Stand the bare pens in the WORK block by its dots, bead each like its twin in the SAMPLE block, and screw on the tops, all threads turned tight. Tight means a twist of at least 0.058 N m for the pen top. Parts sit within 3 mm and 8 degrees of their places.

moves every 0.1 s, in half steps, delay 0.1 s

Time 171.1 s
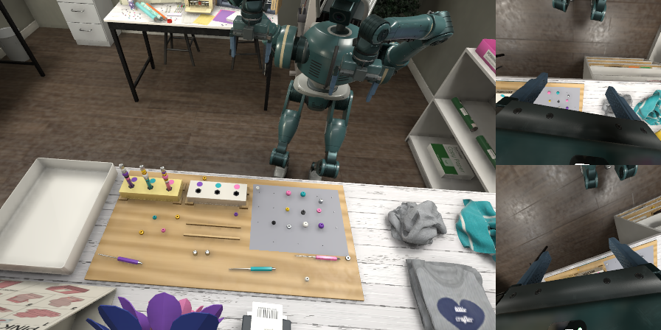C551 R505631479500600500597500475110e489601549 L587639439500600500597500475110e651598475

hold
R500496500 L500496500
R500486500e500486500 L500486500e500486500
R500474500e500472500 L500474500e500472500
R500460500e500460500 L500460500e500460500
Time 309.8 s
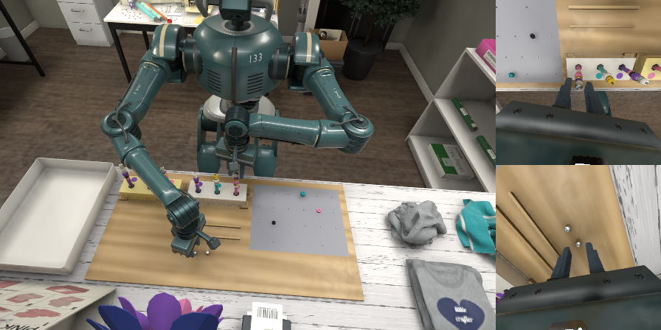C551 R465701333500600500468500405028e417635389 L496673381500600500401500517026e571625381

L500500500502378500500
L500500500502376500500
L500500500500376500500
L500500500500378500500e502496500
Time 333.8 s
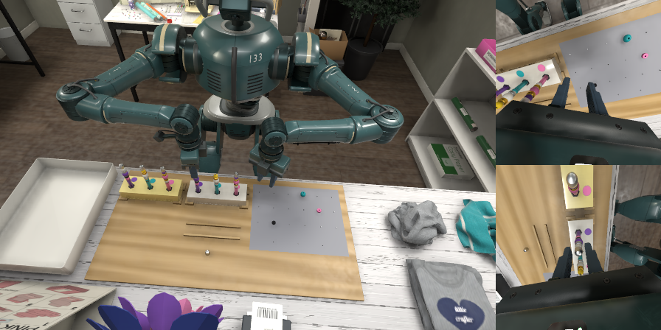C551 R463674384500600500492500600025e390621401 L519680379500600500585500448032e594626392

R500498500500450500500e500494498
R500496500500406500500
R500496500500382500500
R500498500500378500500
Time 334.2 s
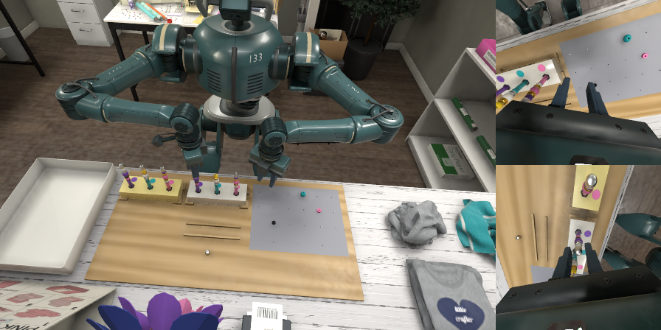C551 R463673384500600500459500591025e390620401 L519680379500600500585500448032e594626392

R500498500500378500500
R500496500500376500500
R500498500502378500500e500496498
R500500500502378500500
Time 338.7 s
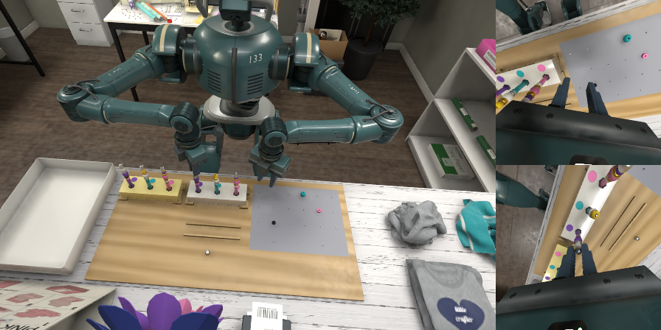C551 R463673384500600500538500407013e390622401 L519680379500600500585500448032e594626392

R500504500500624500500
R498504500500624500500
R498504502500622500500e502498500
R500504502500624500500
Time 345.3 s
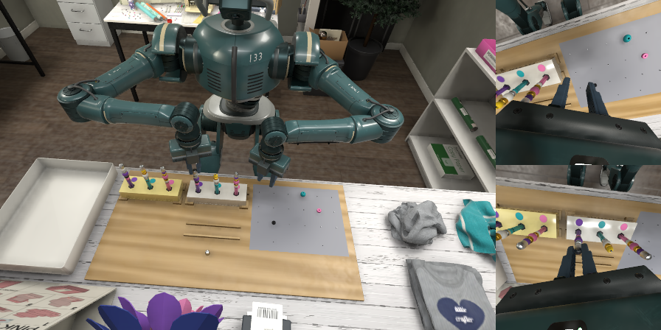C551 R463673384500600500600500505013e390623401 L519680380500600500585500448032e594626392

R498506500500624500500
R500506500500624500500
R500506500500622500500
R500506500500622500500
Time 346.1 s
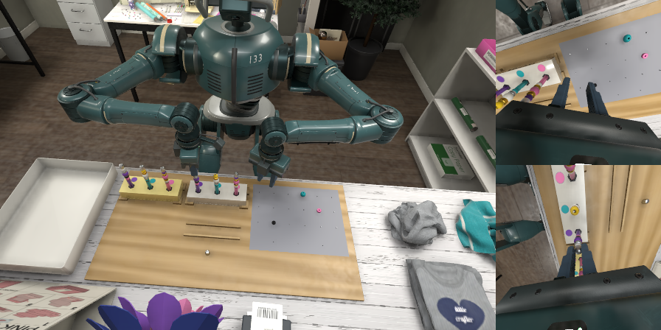C551 R463673384500600500483500401013e390623401 L519680380500600500585500448032e594626392

R498506500500622500500
R500506502500624500500
R500506502500622500500e500496500
R500506500500622500500
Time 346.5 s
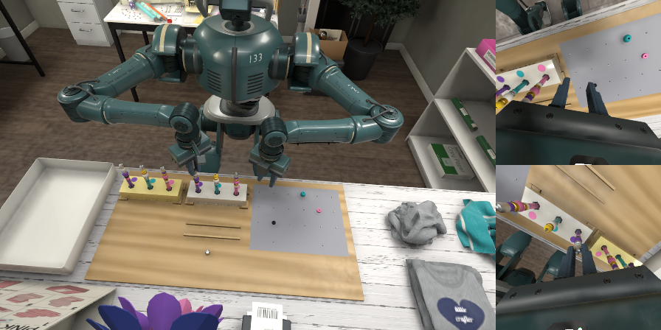C551 R463673384500600500419500442013e390623401 L519680380500600500585500448032e594626392

R498506500500624500500
R500506500500624500500
R500506500500624500500
R500506500500624500500
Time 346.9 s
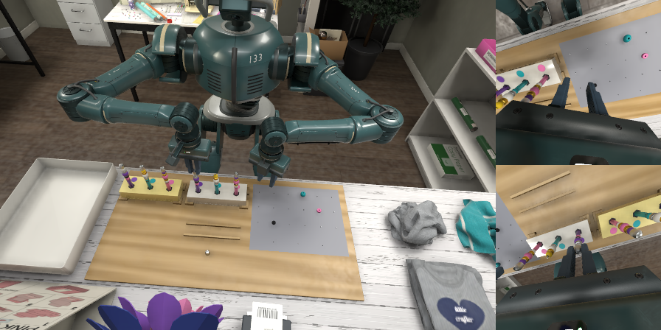C551 R463673384500600500407500537013e390622401 L519680380500600500585500448032e594626392

R500506500500624500500e500500500
R498506500500622500500
R498506500500624500500
R500506502502596500500
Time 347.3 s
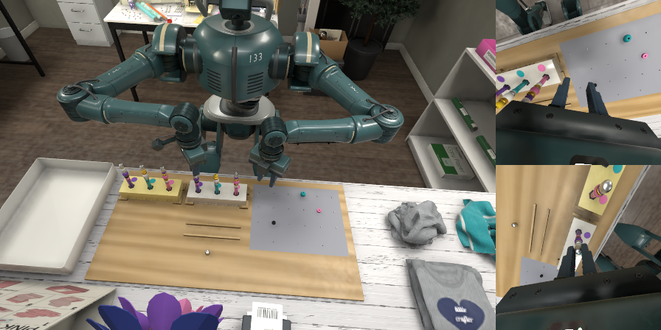C551 R463673384500600500460500592013e390622401 L519680380500600500585500448032e594626392

R500506502502548500500
hold
hold
hold
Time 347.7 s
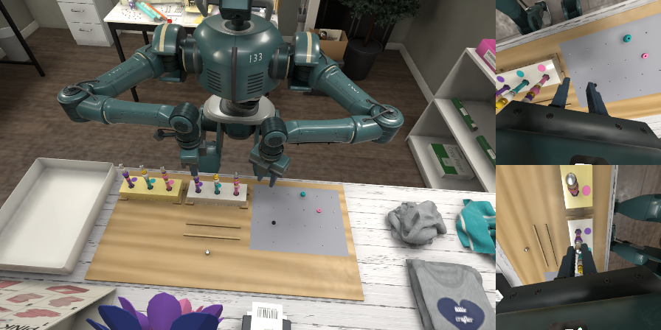C551 R463673384500600500492500600013e390623401 L519680380500600500585500448032e594626392

R500506500500498500512
hold
R500502500
hold
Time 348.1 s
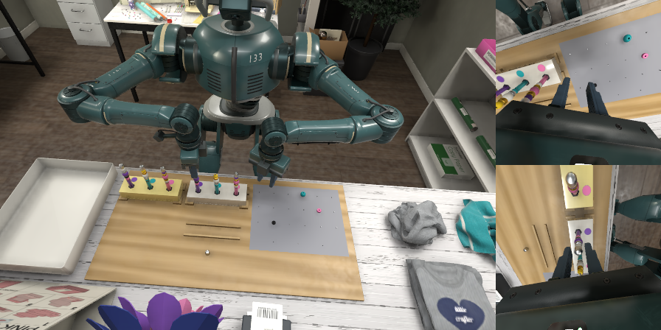C551 R463674384500600500492500600025e390623401 L519680379500600500585500448032e594626392

R500498500500474500500e498490500
R500498500500426500500
R500496500500392500500
R500496500500378500500
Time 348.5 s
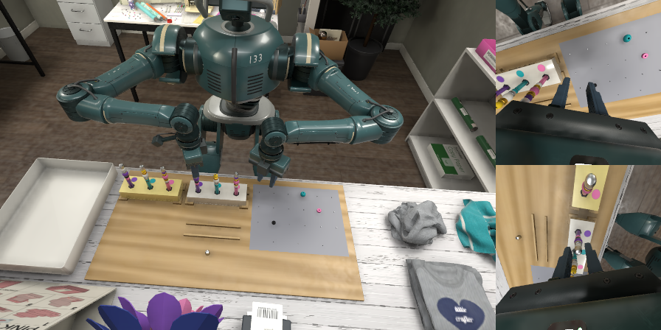C551 R463673384500600500458500591025e390622401 L519680379500600500585500448032e594626392

R500498500500378500500
R500500500500378500500
R500500500500378500500
R500500500500378500500
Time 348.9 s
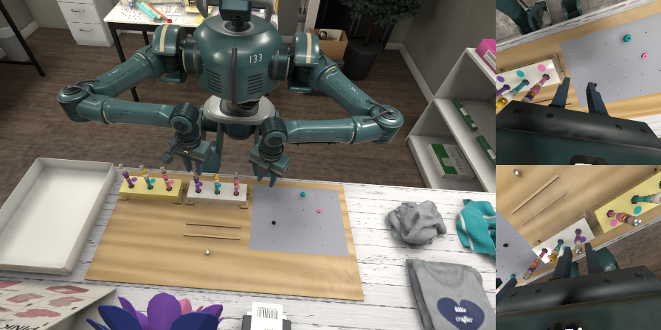C551 R463673384500600500401500515025e390623401 L519680379500600500585500448032e594626392

R500500500500376500500e500494500
R500500500500378500500
R500500500500378500500
R500502500500376500500
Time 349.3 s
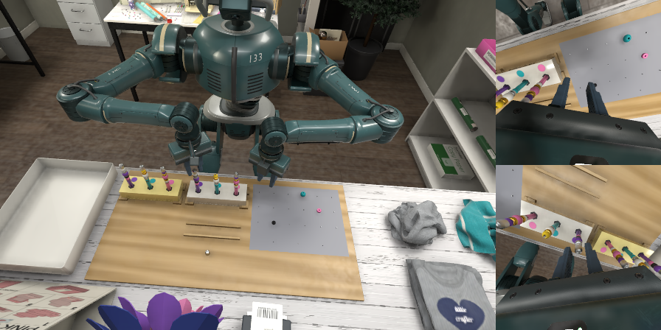C551 R463673384500600500419500441025e390622401 L519680379500600500585500448032e594626392

R500500500500376500500
R500500500500378500500
R500500500500378500500
R500500500500376500500
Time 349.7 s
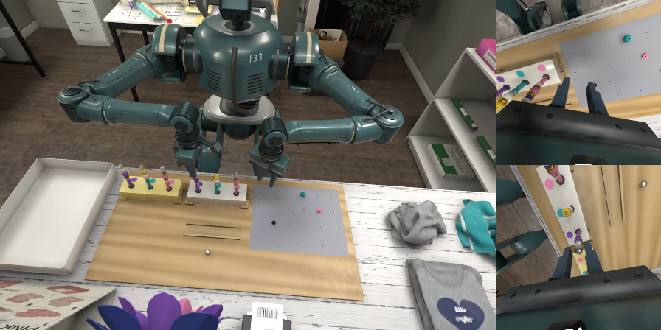C551 R463673384500600500507500400025e390623401 L519680379500600500585500448032e594626392

R500500500500378500500
R500500500502376500500e498496500
R500500500502376500500
R500500500500376500500
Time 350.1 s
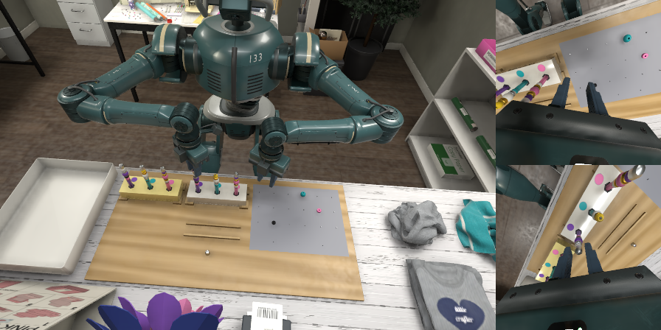C551 R463673384500600501582500443025e390623401 L519680379500600500585500448032e594626392

R500500500500378500500
R500500500500378500500
R500500500500378500500
R500500500500378500500e500496500
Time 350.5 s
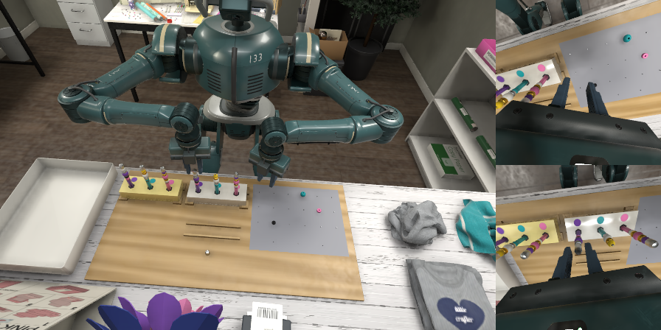C551 R463673384500600500599500517025e390623401 L519680379500600500585500448032e594626392

R500500500500378500500
R500500500500378500500
R500500500500404500500
R498500500500450500500
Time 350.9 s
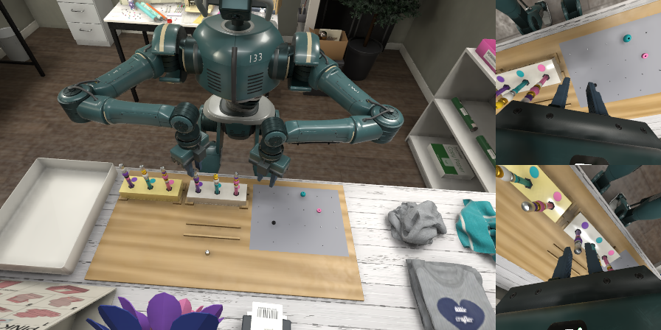C551 R463673384500600500550500587025e390623401 L519680379500600500585500448032e594626392

hold
R500500500
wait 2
R500500500500500500484
hold
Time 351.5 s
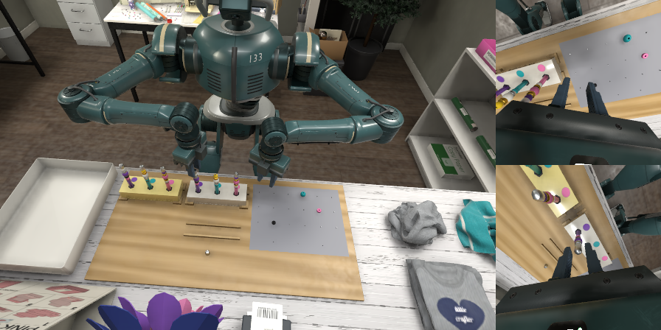C551 R463673384500600500539500592025e390623401 L519680379500600500585500448032e594626392

hold
hold
R500500500500508500500
R500502500500550500500
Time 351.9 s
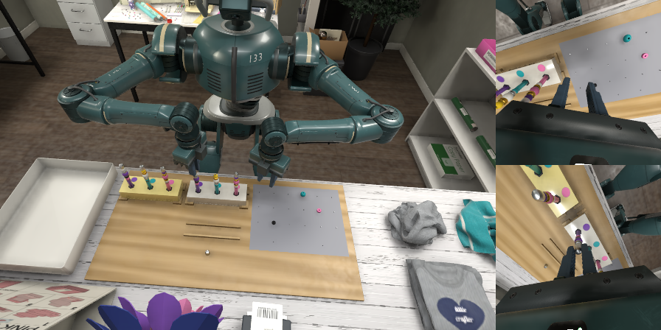C551 R463673384500600500539500592013e390623401 L519680379500600500585500448032e594626392

R500504500500594500495
R500504500500618500504e500496500
R500506500500622500500
R500506500500622500500
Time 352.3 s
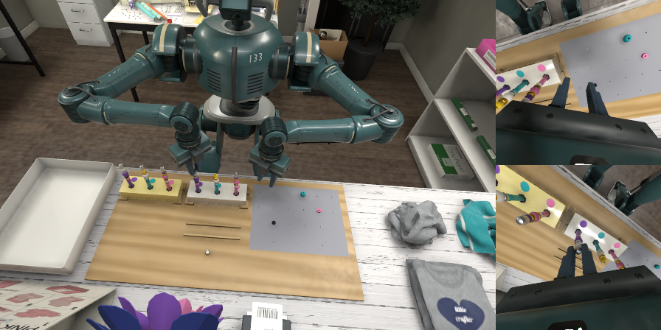C551 R463673384500600500588500547013e390623401 L519680379500600500585500448032e594626392

R500506500500622500500
R500506500500622500500
R498506500500624500500e502500500
R498506500500624500500
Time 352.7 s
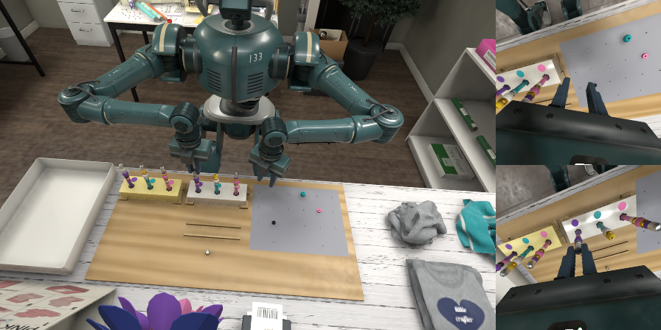C551 R463673384500600500596500472013e390623401 L519680380500600500585500448032e594626392

R498506500500622500500
R500506500500622500500
R500506500500624500500e498496500
R500506500500624500500
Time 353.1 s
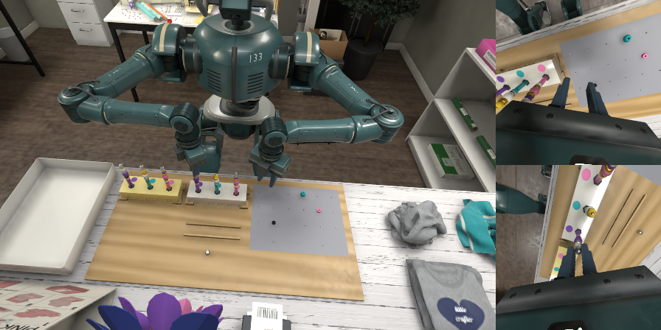C551 R463673384500600500528500404013e390623401 L519680380500600500585500448032e594626392

R498506500500624500500
R498506500500624500500
R498506500500622500500
R500506500500622500500
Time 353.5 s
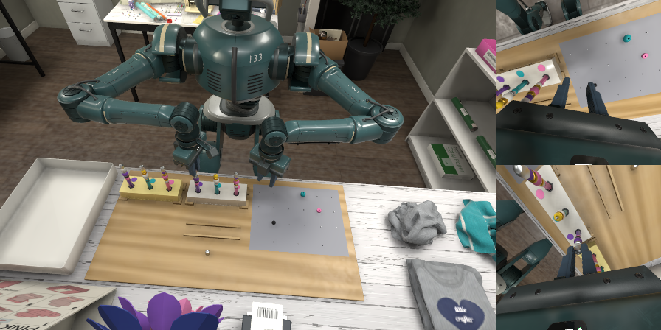C551 R463673384500600500443500418013e390623401 L519680380500600500585500448032e594626392

R500506500500624500500e498496500
R500506502500622500500
R498506502502622500500
R500506502502622500500
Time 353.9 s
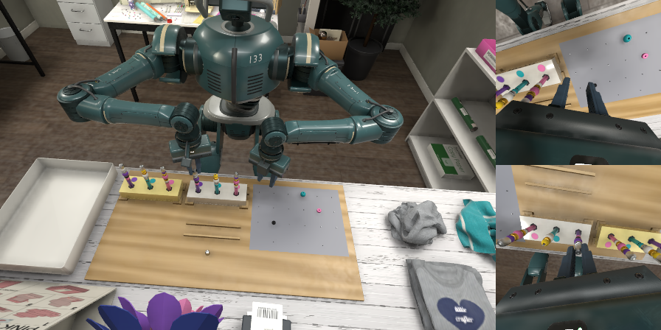C551 R463673384500600500402500482013e390623401 L520680380500600500585500448032e594626392

R500506500500622500500
R500506500500624502500
R498506500500622500500
R500506500500622500500e500500500
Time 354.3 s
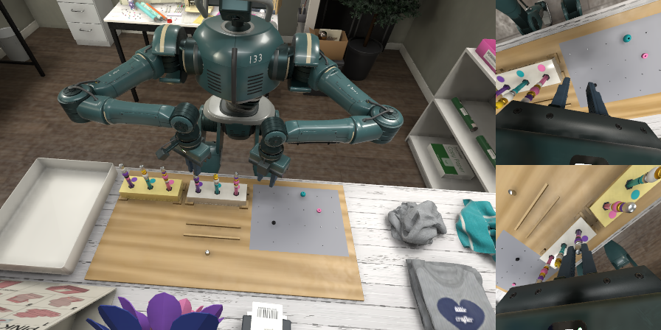C551 R463673384500600500432500574013e390624401 L519680380500600500585500448032e594626392

R500506502500616500500
R500504502502574500500
R500504500502528500500
hold
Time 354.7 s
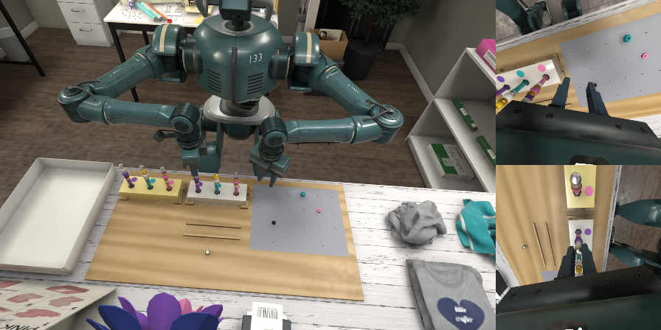C551 R463673384500600500490500599013e390623401 L519680380500600500585500448032e594626392

R500504500500500500500
hold
R498504502500498500512
hold
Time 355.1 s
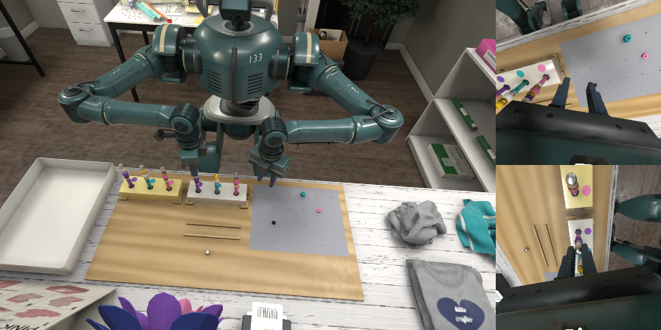C551 R463674384500600500492500600017e390623401 L519680379500600500585500448032e594626392

R500504500
R500500500500500500500
R500500500500492500500
R500498500500450500500
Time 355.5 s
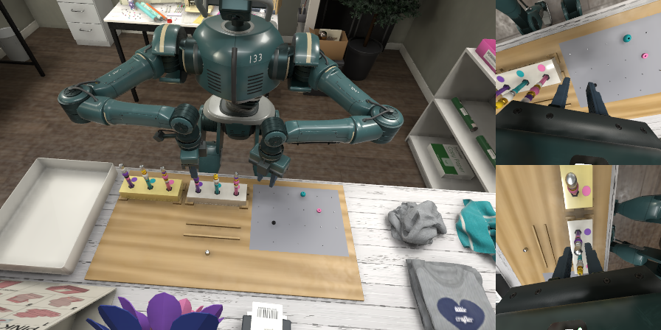C551 R463674384500600501491499600025e390624401 L519680379500600500585500448032e594626392

R500498500500406500500
R500496500500384500500
R500496500500378500500
R500498500500378500500e500494500
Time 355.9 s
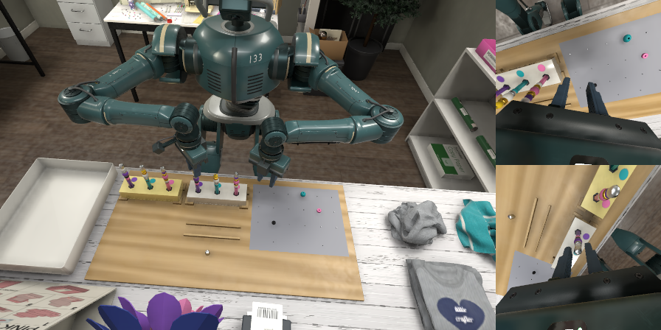C551 R463673384500600500424500565025e390624401 L519680379500600500585500448032e594626392

R500500500500378500500
R500500500500378500500
R500500500502376500500
R500500500502376500500
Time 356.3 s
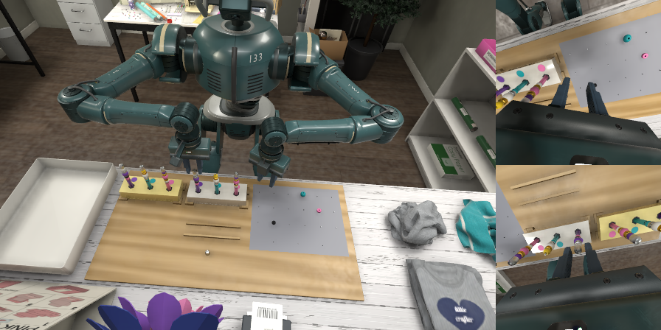C551 R463673384500600500402500481025e390623401 L519680379500600500585500448032e594626392

R500502500500378500500
R500502500500376498500
R500500500500376500500e500496500
R500500500500376500500
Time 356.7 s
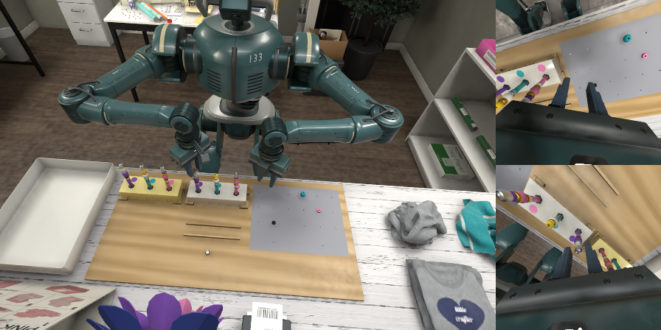C551 R463673384500600500453500412025e390624401 L519680379500600500585500448032e594626392

R502500500500378500500
R500500498502378500500
R500500498502378500500
R500500500500378500500
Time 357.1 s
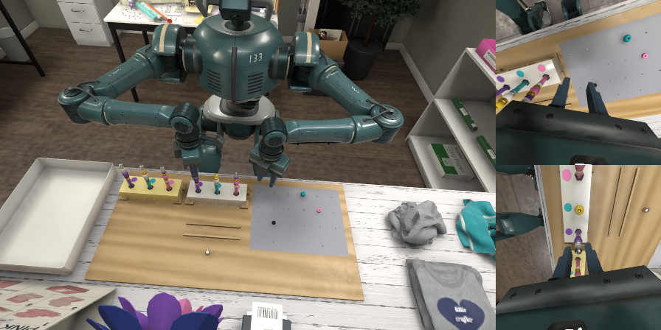C551 R463673384500600501539501408025e390624401 L519680379500600500585500448032e594626392

R500500502500376500500
R500500502500378500500e500494500
R500500500502378500500
R500500498502376500500
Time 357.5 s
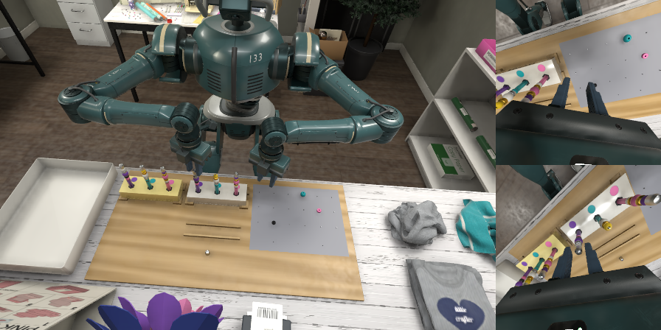C551 R463673384500600500596501473025e390623401 L519680379500600500585500448032e594626392

R500500500500378500500
R500500500500378500500
R500500500500378500500
R500500500502376500500
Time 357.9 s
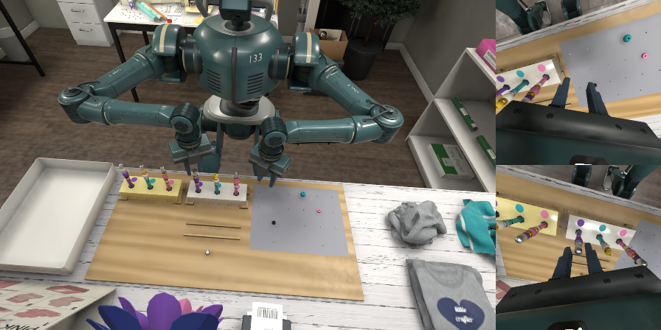C551 R463673384500600500582500558025e390624401 L519680379500600500585500448032e594626392

R500500500502386500500
R500500500500428500500
R500500500500472500500e498490500
hold
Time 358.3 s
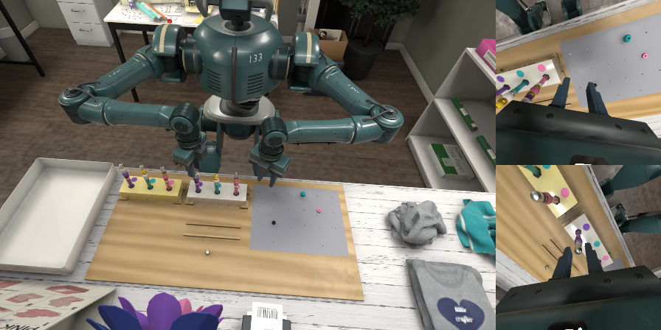C551 R463673384500600501539500592025e390623401 L519680379500600500585500448032e594626392

hold
R500500500500502500484
hold
hold
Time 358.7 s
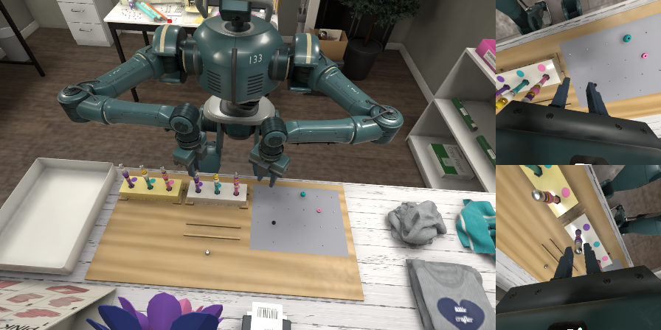C551 R463673384500600501540500592014e390623401 L519680379500600500585500448032e594626392

hold
R500500500500508500500
R500502500500546500495
R500504500498590500500
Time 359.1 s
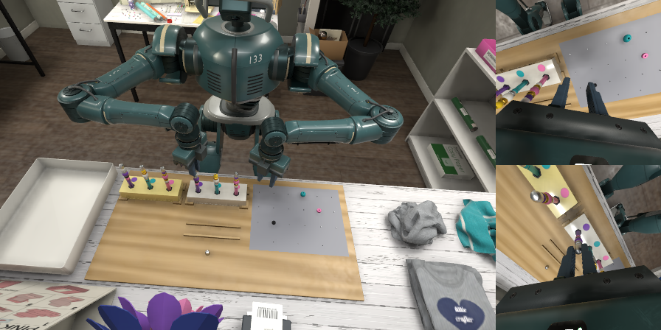C551 R463673384500600501552500586013e390623401 L519680379500600500585500448032e594626392

R500504500498612500500
R500506500500616500500
R500506500500616500500
R500506500500618500500
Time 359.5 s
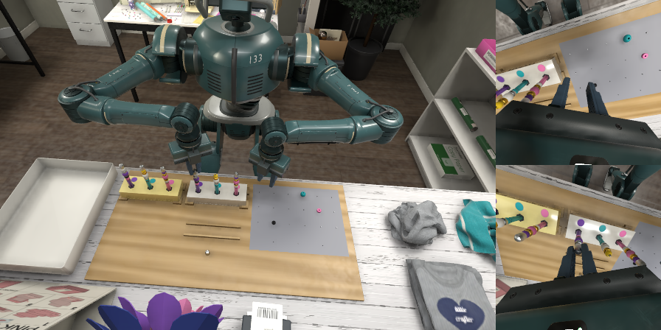C551 R463673384500600500595500531013e390623401 L519680380500600500585500448032e594626392

R500506500500618500500
R498506500500618500500e496500502
R498506500500618500500
R500506500500618500500
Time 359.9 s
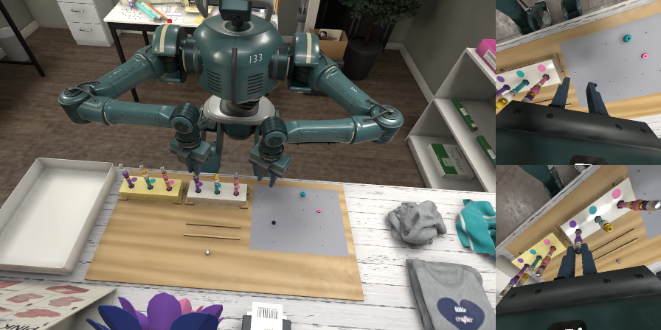C551 R463673384500600500580500440013e390624401 L519680380500600500585500448032e594626392

R500506500500618500500
R500506500500618500500e500498500
R500506500500618500500
R500506500500616500500
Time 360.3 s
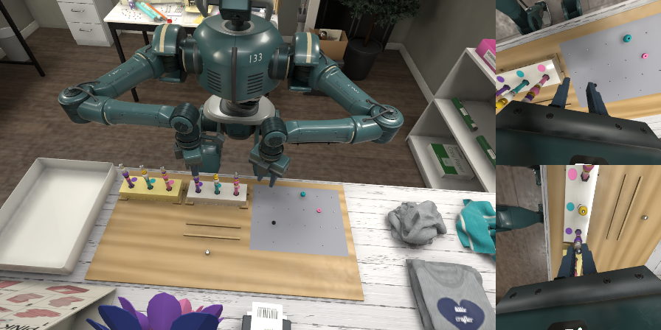C551 R463673384500600500517500402013e390624401 L519680380500600500585500448032e594626392

R498506500500616500500
R498506502500618500500
R500506502500618500500
R500506500500618500500e500496500
